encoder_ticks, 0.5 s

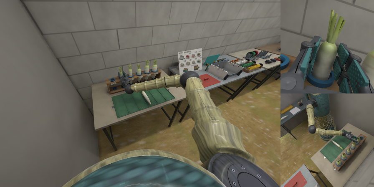R joints 85 33 69 91 -30 59 123, 996 -77 973, 98 15 11, 15 -99 0, 37. Torso joints 655. Camera 130 -24 1508, 69 -20 -69, -28 -96 0
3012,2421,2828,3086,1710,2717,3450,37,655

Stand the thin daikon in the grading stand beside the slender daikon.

3004,2418,2826,3079,1703,2718,3457,25,655
